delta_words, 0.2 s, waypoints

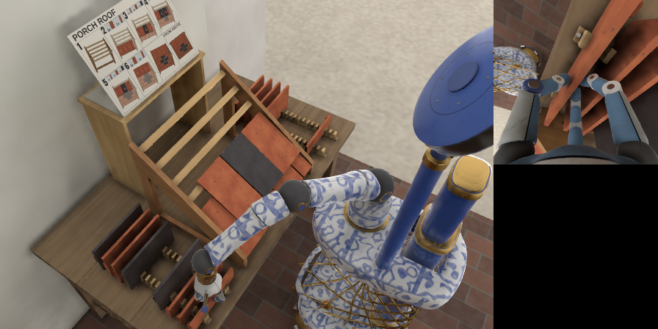R -140 1401 570, 0 100 0, -84 0 54, 15, tips 0 -19 147, 11 7 147, -13 7 147. Base. Camera 2173, -1 78 63, 100 1 0

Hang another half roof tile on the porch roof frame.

R right 0 close 3t500500500i495497500m499500500 B500500500
